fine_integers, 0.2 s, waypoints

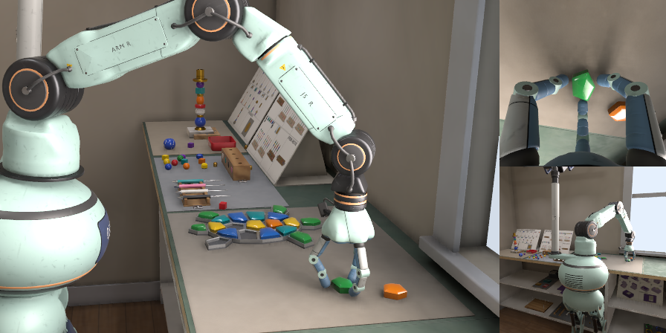R 528 -248 818, -1 1 -100, 96 -29 -1, 49, tips 0 -33 146, 29 16 146, -28 16 146. Base. Camera 101 -1374 1362, 20 94 -26, 98 -20 2
52759,-24805,81848,-25115,-18641,86,4928,0,-3317,14624,2857,1646,14626,-2752,1590,14629,0,0,0

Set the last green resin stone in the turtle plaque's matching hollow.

52782,-24816,81711,-25182,-18594,65,4047,0,-2843,14656,2494,1477,14653,-2292,1391,14670,-4,42,2
